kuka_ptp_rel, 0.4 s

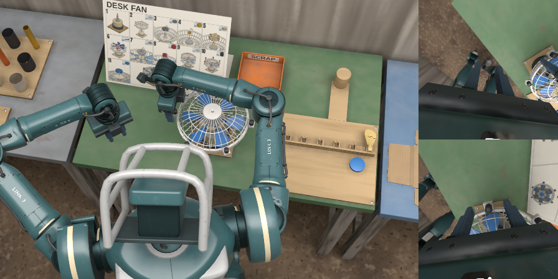R joints 92 16 -92 78 -88 89 -9, 511 -41 140, 0 -1 -100, 95 -32 0, 60. L joints 118 36 -106 110 -69 84 -91, 407 125 228, 1 1 -100, 33 -94 0, 29. Torso joints 380. Base. Camera -296 -85 1574, 43 -3 -90, -15 -99 -4

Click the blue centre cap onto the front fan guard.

R: PTP_REL {A1 4.94, A2 7.36, A3 3.30, A4 7.33, A5 3.80, A6 5.50, A7 -3.52}
L: PTP_REL {A1 -0.01, A2 -0.13, A3 0.01, A4 -0.12, A5 0.03, A6 0.03, A7 0.01}
